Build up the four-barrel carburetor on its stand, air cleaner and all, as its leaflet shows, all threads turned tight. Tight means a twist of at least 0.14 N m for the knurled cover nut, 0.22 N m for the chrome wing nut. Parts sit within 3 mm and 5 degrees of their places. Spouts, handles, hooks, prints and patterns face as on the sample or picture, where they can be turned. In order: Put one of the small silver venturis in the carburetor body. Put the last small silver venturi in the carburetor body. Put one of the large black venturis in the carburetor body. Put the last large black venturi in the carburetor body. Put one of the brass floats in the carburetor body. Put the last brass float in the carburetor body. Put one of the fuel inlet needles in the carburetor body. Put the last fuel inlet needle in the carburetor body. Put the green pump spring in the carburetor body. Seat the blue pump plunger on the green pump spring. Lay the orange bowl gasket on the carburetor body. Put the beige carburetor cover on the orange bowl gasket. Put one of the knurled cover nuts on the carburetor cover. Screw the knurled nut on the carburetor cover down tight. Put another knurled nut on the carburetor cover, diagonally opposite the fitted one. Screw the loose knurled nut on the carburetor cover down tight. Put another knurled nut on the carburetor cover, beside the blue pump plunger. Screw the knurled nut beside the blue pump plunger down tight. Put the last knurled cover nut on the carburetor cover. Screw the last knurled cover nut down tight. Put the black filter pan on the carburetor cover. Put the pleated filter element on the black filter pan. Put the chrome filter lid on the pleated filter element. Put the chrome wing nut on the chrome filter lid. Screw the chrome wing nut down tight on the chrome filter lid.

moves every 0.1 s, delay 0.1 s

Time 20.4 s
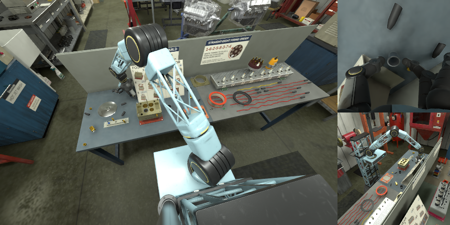C556 R416688426504599510423496563045t500465676i530625657m500533678r470625657e479549354

Rt500505500m500495500
hold
Rt500505500m500495500
Rt500505500m500495500
Rt500505500m500495500
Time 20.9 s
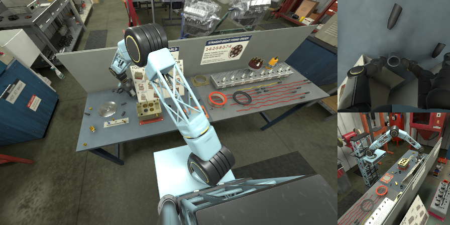C556 R416688426504599510423496563036t500469676i530625657m500528678r470625657e479549354

Rt500501500m500499500
Rt500504499i500497503m500494498r500497503
Rt500507497i500493506m500488496r500493506
Rt500510497i500493506m500485495r500493506
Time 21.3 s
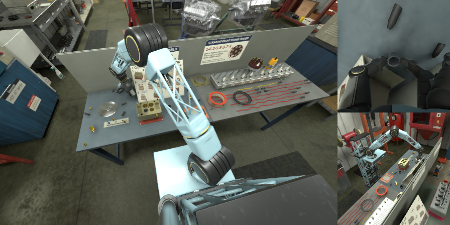C556 R416688426504599510423496563033t500471676i530624658m500527678r470624658e479549354

Ri500492506r500492506
Rt500510497i500492506m500485495r500492506
Ri500492506r500492506
Ri500492505r500492505
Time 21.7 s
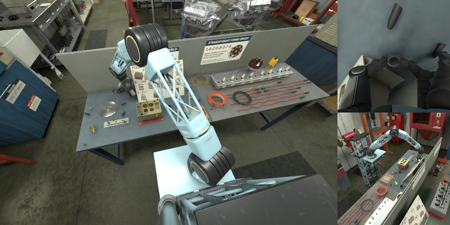C556 R416688426504599510423496563031t500472676i530616664m500526678r470616664e479549354

Ri500492505r500492505
Ri500492505r500492505
R501495497i500492505r500492505
R502489494i500492505r500492505
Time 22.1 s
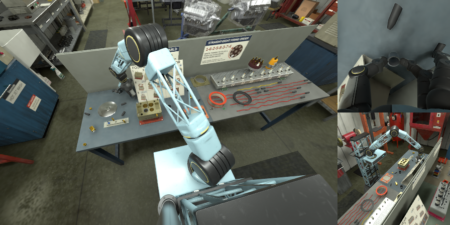C556 R416688426504599510423496563031t500472676i530606670m500526678r470606670e479549354

R505480488500496500500
R508473483500490500500
R513466480500485500500
R518463477500482500500
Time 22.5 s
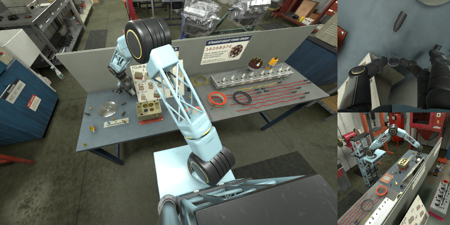C556 R417681421503599511419496558031t500472676i530599675m500526678r470599675e483543350

R521463476500480500500
R523463476500480500500
R525464476499480499500
R526465476499480499500
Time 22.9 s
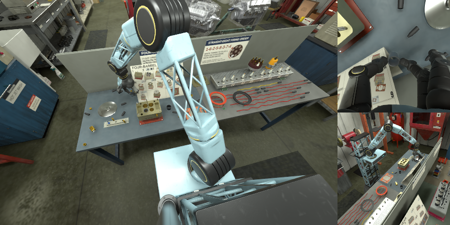C556 R425666412499599512406495534031t500472676i530598675m500526678r470598675e496529342

R526465477499479500500
R527465477499480500500
R528466477499480499500
R527466476499480499500
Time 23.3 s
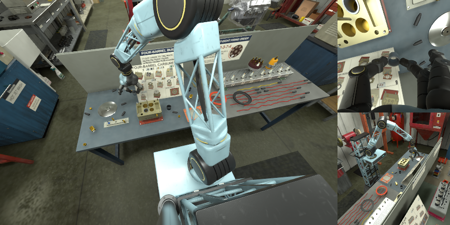C556 R435652402496599511400496506031t500472676i530598675m500526678r470598675e510517332

R527466476499480500500
R528466477499480500500
R527466477500480499500
R527466477500480499500
